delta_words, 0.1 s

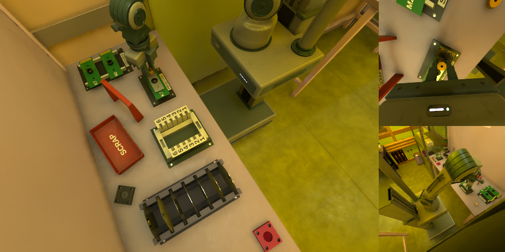R -166 528 436, -1 100 1, 49 0 87, 22. Base. Camera 1440, -3 93 37, 100 4 0

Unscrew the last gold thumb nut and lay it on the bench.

R left 1 down 2 ccw 29 close 22 B500500500
